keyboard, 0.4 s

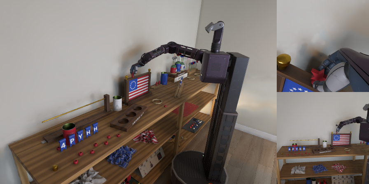R -36 431 1527, -24 96 -12, -71 -9 70, 22, tips 13 22 105, 17 57 105, 3 56 105, -10 57 102, -23 58 92. Base. Camera 701, 1 37 93, 100 -3 0

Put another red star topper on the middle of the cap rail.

> r29
